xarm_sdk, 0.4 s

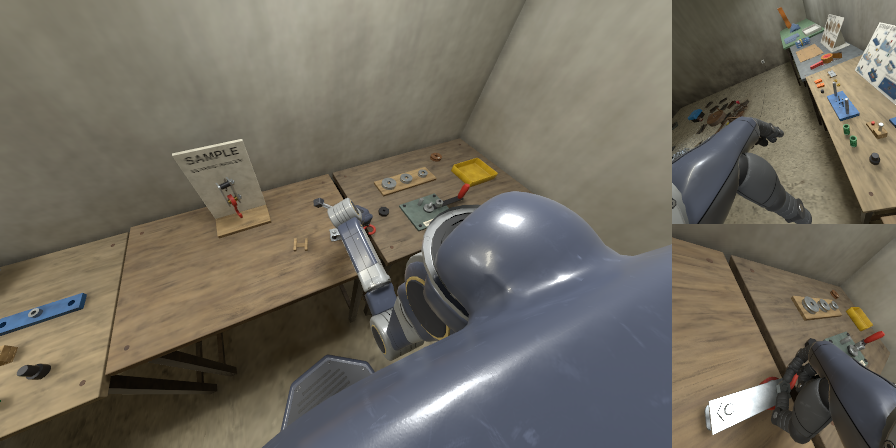R 444 -383 862, 1 0 -100, 39 -92 0, 5, tips 17 32 106, 18 60 107, 7 45 64, -10 42 57, -22 41 52. L 341 480 1231, 25 8 -97, -3 -100 -9, 96, tips 15 12 123, 21 -106 124, 4 -106 125, -13 -107 122, -28 -104 102. Base. Head -36 53. Camera 92 -43 1524, 49 -36 -80, -59 -81 0
right.set_servo_cartesian([443.7, -383.4, 862.3, 179.9, -0.3, 22.9])
right.set_gripper_position(48)
right.move_thumb(16.7, 32.2, 106.5)
right.move_index(18.4, 60.3, 107.4)
right.move_middle(6.5, 44.9, 64.0)
right.move_ring(-10.3, 42.3, 57.4)
right.move_little(-21.6, 41.1, 52.2)
left.set_servo_cartesian([341.0, 479.7, 1230.7, -174.8, -14.2, -2.8])
left.set_gripper_position(850)
left.move_thumb(15.0, 12.0, 123.1)
left.move_index(21.1, -105.7, 124.2)
left.move_middle(4.0, -106.2, 125.3)
left.move_ring(-12.5, -106.9, 121.5)
left.move_little(-28.1, -104.4, 102.2)
base.move(0.0, 0.0, 0.0)
head.move(-36.4, 52.7)

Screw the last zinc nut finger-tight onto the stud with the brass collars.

right.set_servo_cartesian([443.8, -380.6, 861.6, 179.9, -0.1, -28.0])
right.set_gripper_position(0)
right.move_thumb(17.6, 34.7, 105.1)
right.move_index(19.3, 54.8, 104.8)
right.move_middle(6.5, 44.9, 63.9)
right.move_ring(-10.4, 42.5, 57.1)
right.move_little(-21.0, 40.7, 52.5)
left.set_servo_cartesian([341.1, 479.7, 1230.6, -174.7, -14.2, -2.8])
base.move(0.1, 0.0, 0.0)
